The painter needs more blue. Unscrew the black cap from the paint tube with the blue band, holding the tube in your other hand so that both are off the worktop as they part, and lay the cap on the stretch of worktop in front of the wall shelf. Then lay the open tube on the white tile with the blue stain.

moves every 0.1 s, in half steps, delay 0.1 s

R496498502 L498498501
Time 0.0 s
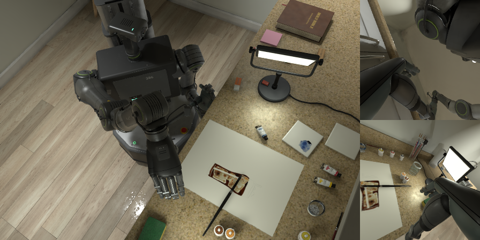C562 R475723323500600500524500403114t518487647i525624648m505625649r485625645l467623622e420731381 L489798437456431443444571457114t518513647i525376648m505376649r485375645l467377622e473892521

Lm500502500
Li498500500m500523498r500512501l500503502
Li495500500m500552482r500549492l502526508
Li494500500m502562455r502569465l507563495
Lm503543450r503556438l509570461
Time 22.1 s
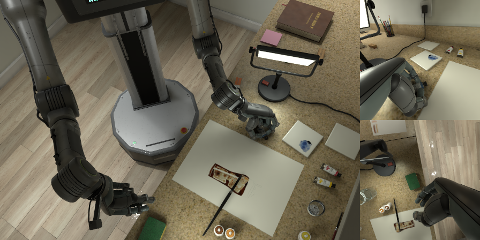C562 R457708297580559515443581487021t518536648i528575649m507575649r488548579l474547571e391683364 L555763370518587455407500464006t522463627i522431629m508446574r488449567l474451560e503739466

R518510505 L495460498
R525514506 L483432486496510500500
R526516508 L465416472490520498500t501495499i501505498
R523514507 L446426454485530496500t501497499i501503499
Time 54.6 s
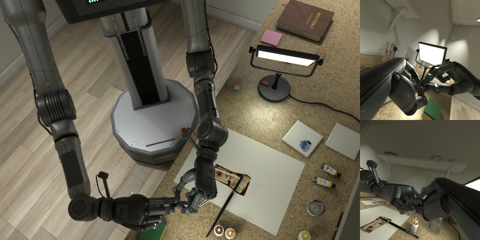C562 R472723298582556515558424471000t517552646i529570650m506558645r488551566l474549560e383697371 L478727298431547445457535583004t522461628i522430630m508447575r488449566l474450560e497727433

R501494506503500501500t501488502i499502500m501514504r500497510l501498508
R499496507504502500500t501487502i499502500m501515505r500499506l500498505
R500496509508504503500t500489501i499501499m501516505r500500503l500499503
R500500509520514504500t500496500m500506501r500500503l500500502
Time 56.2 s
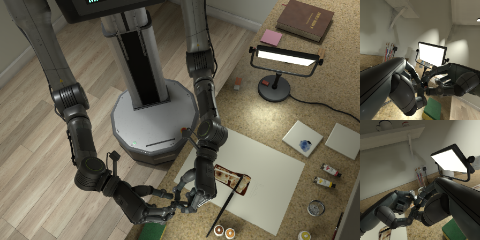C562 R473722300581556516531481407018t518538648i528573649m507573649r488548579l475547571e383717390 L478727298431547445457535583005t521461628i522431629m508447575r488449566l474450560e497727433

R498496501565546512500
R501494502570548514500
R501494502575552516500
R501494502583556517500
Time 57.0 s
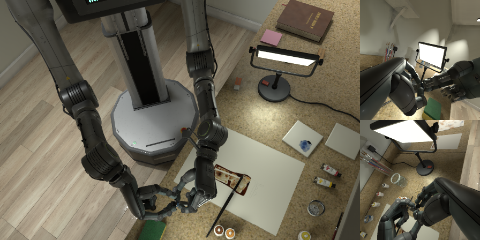C562 R473721300583554515475559423018t518538648i528573649m507573649r488548579l475547571e395707384 L478727298431547445457535583005t521461628i522431630m508447575r488449566l474450560e497727433

R500494500588558519500
R498494501581552518500
R496494502557536514500
R495494502532520507500
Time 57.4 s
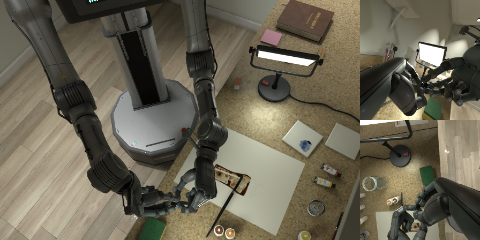C562 R474721299582555514450582472018t518538648i528573649m507573649r488548579l475547571e400690372 L478727298431547445457535583005t521461628i522431629m508447575r488449566l474450560e497727433

hold
R498496505
hold
Rm500499500
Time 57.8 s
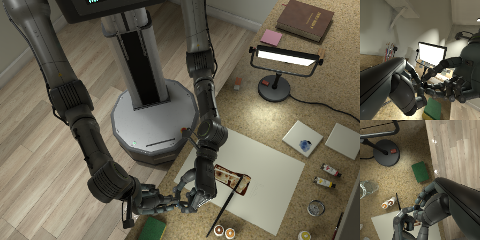C562 R473721299582556514446583488018t518538648i528573649m507573649r488548579l475547571e401684369 L478727298431547445457535583005t521461628i522431629m508447575r488449566l474450560e497727433

Rt500503500i500497500m500496500
Rt500504500i500496500m500495500
Rt500504500i500496500m500495500
R497498503497498499500t500504500i501500500m500495500
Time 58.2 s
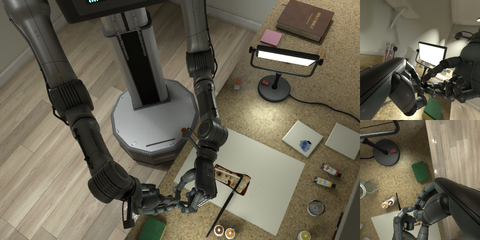C562 R473721299582556515446583488012t518540648i528571649m507570649r488548579l475547571e401684369 L478727298431547445457535583005t521461628i522431629m508447575r488449566l474450560e497727433

Rt500504500i500501500m500495500
R499498503496498500500t500504500m500494500
Rt500502500
R499496503497498499500t500503499i500497499m500498498r500500499 Lt500493497i502508496
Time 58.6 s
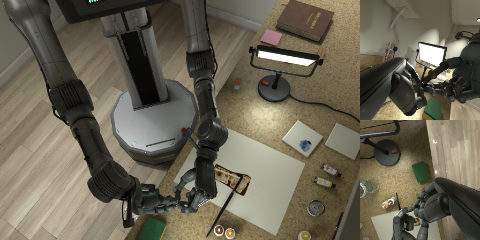C562 R473721299582556515446583486006t518544648i528572649m507565650r488548579l475547571e401685369 L478727298431547445457535583004t521461628i522431630m508447575r488449566l474450560e497727433

R499496503488492497500t500507498i499495499m500497497r500500497l500500497
R497496503471480494500t501510496i499494498m500495496r500500496
R497498503447464489500t501508497m500496497l501500497
R497498503423448485500t501508497m500496498r500500497l501501497
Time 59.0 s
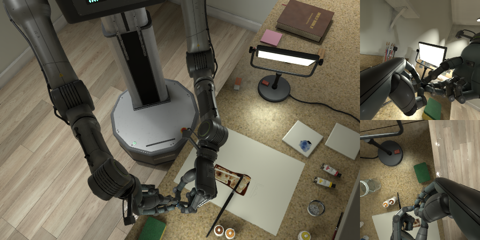C562 R473721299582556515447582479003t518546648i528571649m507563649r488548576l475547568e400687371 L478727298431547445457535583004t521461628i523430630m508447575r488449566l474450560e497727433

R495498504408438482500i499493498m500498500r500500497l501501497
R495498504399434480500t501508497m500499500r500500497l500500497
R495498504399434480500i499493498r500501497l500500497
R495498504403438480500i498493498r500501497
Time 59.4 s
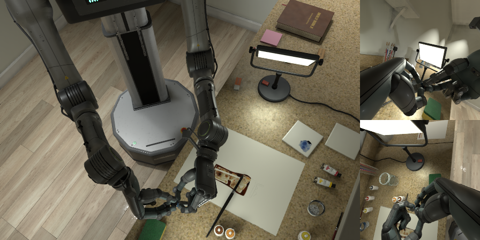C562 R473721300581556516465569437000t518547647i528570649m507561648r488548573l475548565e396703381 L478727298431547445457535583004t521461628i523431630m508447575r488449566l474450560e497727433

R496498502410442481500r500501497l500501497
R496498502417448483500
R496498502425452484500m500501501r499501498
R496498502429456484500t502509497i499492497l500501499
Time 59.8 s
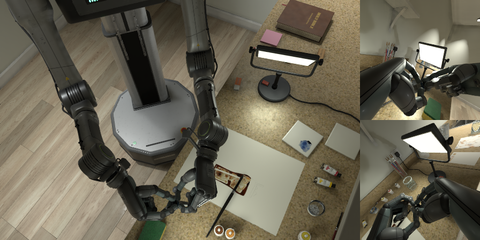C562 R473721300581556515503522403000t518547647i528570649m507560647r489549568l474548561e390714390 L478727298431547445457535583004t521461628i523431630m508447575r488449566l474450560e497727433

R496498502436458485500
R496498500441462485500r500502499
R498498501444462488500
R498498501444464488500
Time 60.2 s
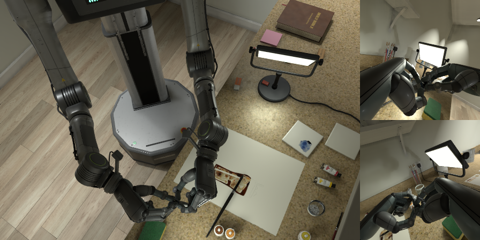C562 R473722300581556515528485405000t518547647i528570649m507559647r488550567l474549561e384717391 L478727298431547445457535583004t521461628i523431629m508447575r488449566l474450560e497727433

R498496501444464488500t501509497m500503502
R498498501446464487500
R498496501447464489500
R498496501447464489500
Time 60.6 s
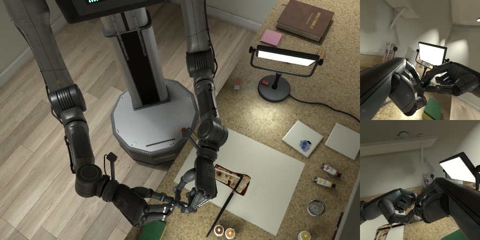C562 R473722300581556515544456422000t518547647i528570649m507559647r488551567l474549560e381714387 L478727298431547445457535583004t521461628i523431629m508447575r488449566l474450560e497727433

R498496501447464489500
R498496501447464489500
R499496503447464489500
R499494503456470489500
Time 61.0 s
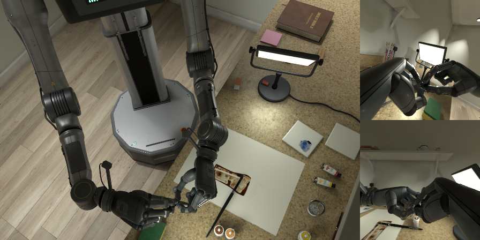C562 R473722299581556515555434449000t518547647i528570649m507559647r488551567l474549560e380707379 L478727298431547445457535583004t521461628i523431629m508447575r488449566l474450560e497727433

R499494503470480492500
hold
hold
R501494506498498501500
